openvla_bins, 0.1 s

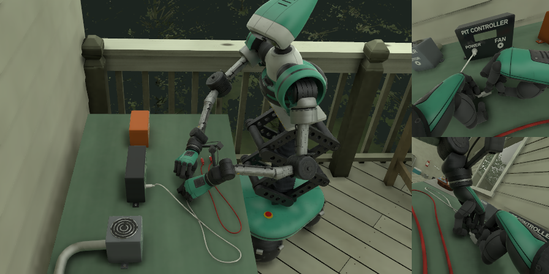R -76 185 1708, -16 99 -2, -29 -7 -95, 0, tips 21 44 80, 17 48 125, 6 44 75, -10 40 66, -22 38 60. L -63 218 1706, -19 50 84, 94 -16 31, 10, tips 17 -29 106, 18 -65 107, 7 -44 74, -10 -40 66, -22 -39 60. Base. Camera 1933, 5 -79 -61

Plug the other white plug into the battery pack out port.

130 128 128 128 128 128 0 128 128 128 128 128 128 128 128 128 128 128 128 128 128 128 128 128 128 128 128 128 27 128 127 129 128 128 128 128 128 128 128 128 128 128 128 128 128 128 128
